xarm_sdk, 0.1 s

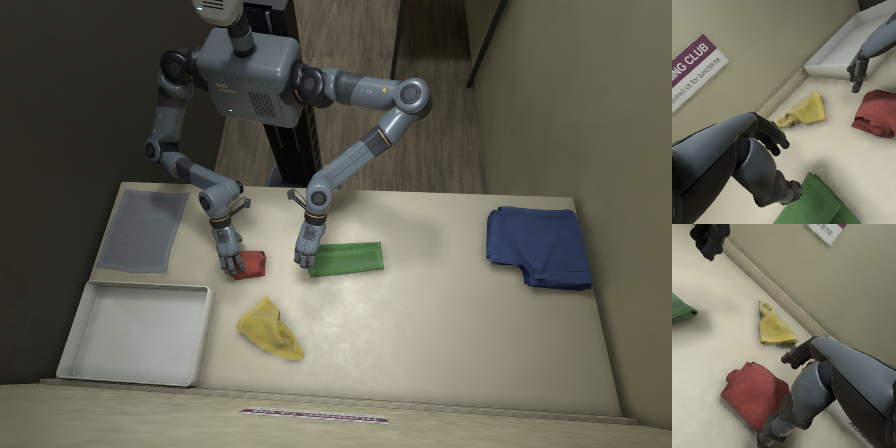R 553 47 90, 5 3 -100, 94 35 6, 96, tips 17 -10 123, 29 101 125, 6 104 125, -18 104 122. L 513 277 152, 8 -1 -100, -100 6 -8, 49, tips 17 -14 123, 27 -80 124, 6 -80 125, -16 -80 121. Base. Camera 816 482 1196, -37 -12 -92, -23 97 -4
right.set_servo_cartesian([552.7, 47.2, 89.6, 176.5, -0.8, 110.4])
right.set_gripper_position(846)
right.move_thumb(16.8, -9.7, 122.8)
right.move_index(28.5, 100.7, 125.2)
right.move_middle(5.6, 104.0, 124.8)
right.move_ring(-17.7, 104.1, 121.5)
left.set_servo_cartesian([513.0, 276.8, 151.9, -175.6, -0.2, -93.5])
left.set_gripper_position(436)
left.move_thumb(16.8, -13.9, 123.4)
left.move_index(26.6, -79.8, 124.3)
left.move_middle(5.6, -79.7, 124.6)
left.move_ring(-15.5, -79.8, 121.1)
base.move(0.0, 0.0, 0.0)

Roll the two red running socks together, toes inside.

right.set_servo_cartesian([556.2, 63.6, 74.7, 178.8, -0.8, 108.9])
right.set_gripper_position(850)
right.move_thumb(16.9, -12.4, 122.1)
right.move_index(29.1, 105.6, 123.5)
right.move_middle(5.6, 106.8, 124.8)
right.move_ring(-17.6, 106.7, 121.5)
left.set_servo_cartesian([512.7, 276.5, 151.6, -175.6, -0.3, -93.6])
left.set_gripper_position(439)
left.move_thumb(17.0, -13.4, 123.4)
left.move_index(26.4, -80.0, 124.3)
left.move_middle(5.6, -79.2, 124.6)
left.move_ring(-15.3, -79.2, 121.2)
